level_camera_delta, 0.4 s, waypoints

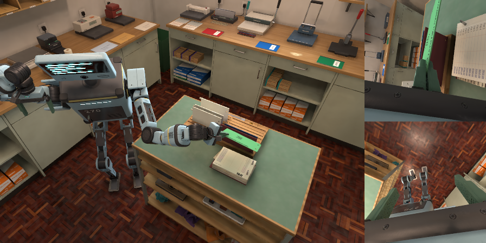R -672 731 839, 0 100 0, -99 0 -15, 110. L 230 927 872, 80 47 38, -32 87 -38, 1. Base. Camera 1166, 0 69 72, 100 0 0

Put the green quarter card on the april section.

R500500500 L487585469535505480499
